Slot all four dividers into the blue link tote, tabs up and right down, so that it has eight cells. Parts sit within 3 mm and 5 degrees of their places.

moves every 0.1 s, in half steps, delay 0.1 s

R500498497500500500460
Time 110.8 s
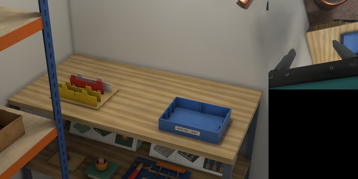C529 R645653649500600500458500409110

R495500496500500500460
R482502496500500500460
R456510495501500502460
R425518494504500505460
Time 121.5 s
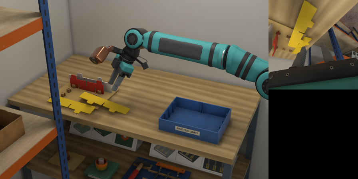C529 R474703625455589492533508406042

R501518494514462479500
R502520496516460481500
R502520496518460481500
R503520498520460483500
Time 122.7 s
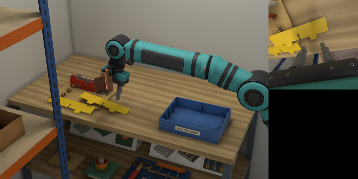C529 R474715625485599504587515453042

R500550497
R502536499
R503518498
hold
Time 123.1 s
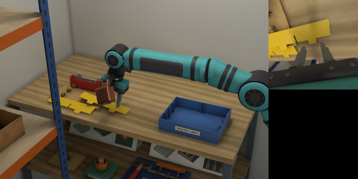C529 R474724625486599507589516458042

R502500499
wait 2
R500500500
R498502501502498499500
R498506501
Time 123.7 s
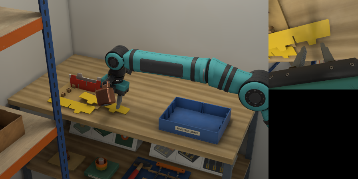C529 R474725625486599507589516457042

R497508502
R498508501
R498510501
R500510500
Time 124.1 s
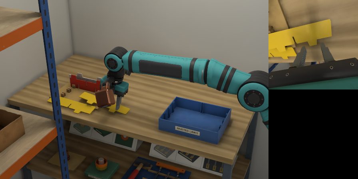C529 R473727625486599507590515458042

R500512500
R500512500
R500512500
R500510500
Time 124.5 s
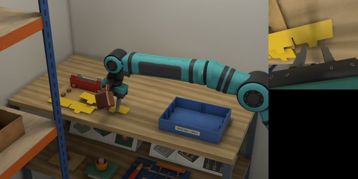C529 R473729626487599507590515458042

R500508500
R500506500
R500506500
R500504500
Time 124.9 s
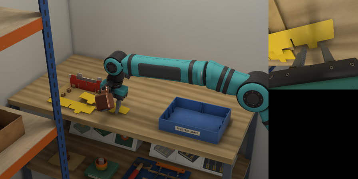C529 R472731626486599507590515458042

hold
R503502500
R503502500
hold
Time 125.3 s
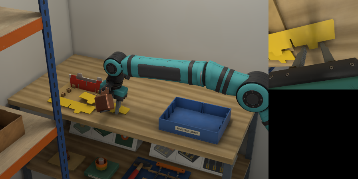C529 R472732626486599507590515458042

R502500499
R502500499
hold
hold
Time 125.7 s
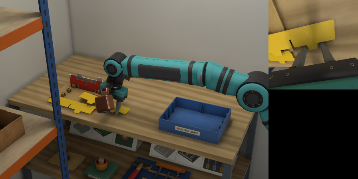C529 R472733626486599507590515458042

hold
R502498499500500500460
R502498499500500500460
R502496499500500500470
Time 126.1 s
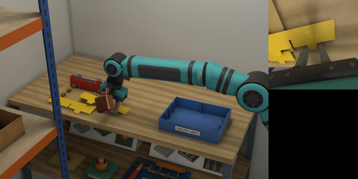C529 R472733626486599507590515458028

hold
R502492499
R503486500
R504480499
R506476501
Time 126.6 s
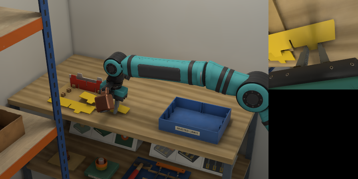C529 R472732626487599507590515458027

R506478501
hold
hold
hold
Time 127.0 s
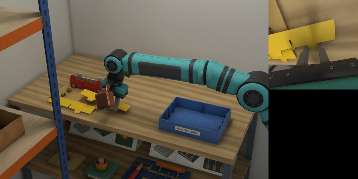C529 R473729626487599507590515458027

hold
R502496499500500500508
hold
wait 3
R502498499500500500509
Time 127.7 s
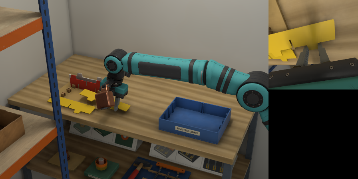C529 R473729626487599507590515458028

hold
hold
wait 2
R507488502
R511480504501500502500
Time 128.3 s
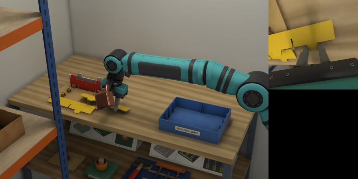C529 R473729626487599507590515458028

R513472508
R512472509
R510474510
R510476510
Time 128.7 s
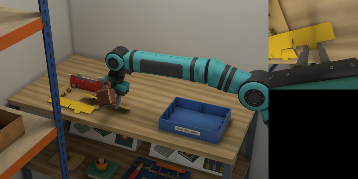C529 R474726627486599507590516458028

R511478512
R512478513
R508484511
hold
